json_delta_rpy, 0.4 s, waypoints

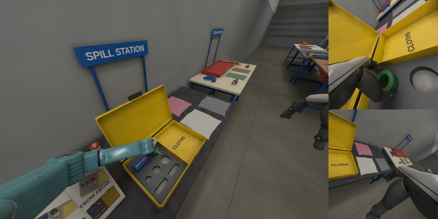R 400 -334 468, 0 0 -100, 100 0 0, 96, tips 15 -12 123, 21 106 124, 4 106 125. L 511 154 51, 0 1 -100, -100 -9 0, 56, tips 15 -10 124, 21 -82 125, 4 -81 126. Base. Camera 114 15 701, 79 14 -60, 17 -99 0

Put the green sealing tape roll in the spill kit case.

{"right": {"position": {"x": 0.5, "y": 0.1, "z": -0.9}}, "left": {"position": {"x": -0.3, "y": 0.4, "z": -0.9}, "rotation": {"roll": 0.0, "pitch": 0.2, "yaw": 0.1}, "grip": 0.67, "thumb": {"thumb_x": 0.4, "thumb_y": 3.6, "thumb_z": 0.1}, "index": {"index_x": 0.3, "index_y": -4.7, "index_z": 0.1}, "middle": {"middle_x": -0.2, "middle_y": -4.5, "middle_z": 0.2}}}
